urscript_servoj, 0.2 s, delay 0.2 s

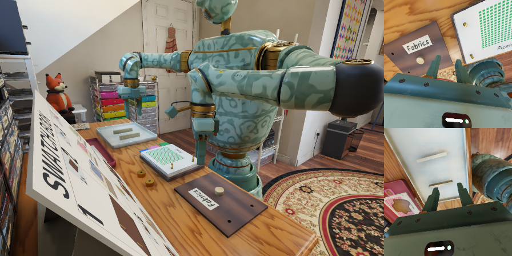R joints 107 64 -98 131 -124 103 -55, 405 -256 109, 0 0 -100, -100 -1 0, 44. L joints 89 53 -87 133 113 -109 81, 391 195 74, 2 0 -100, -55 -84 -1, 36. Torso joints 225. Base. Camera 714 567 317, -59 -75 -31, -79 61 2
servoj([1.8645, 1.1102, -1.7159, 2.2820, -2.1675, 1.7927, -0.9664]) # right
rq_move(153) # right
servoj([1.5577, 0.9251, -1.5104, 2.3175, 1.9685, -1.9032, 1.4212]) # left
rq_move(172) # left
set_torso([0.225])
set_base([0.000, 0.000, 0.0000])

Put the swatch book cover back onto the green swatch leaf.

servoj([1.8648, 1.1094, -1.7162, 2.2813, -2.1678, 1.7938, -0.9668]) # right
servoj([1.5215, 1.1464, -1.4866, 2.2975, 1.9319, -1.8268, 1.4239]) # left
set_base([0.000, 0.000, 0.0002])
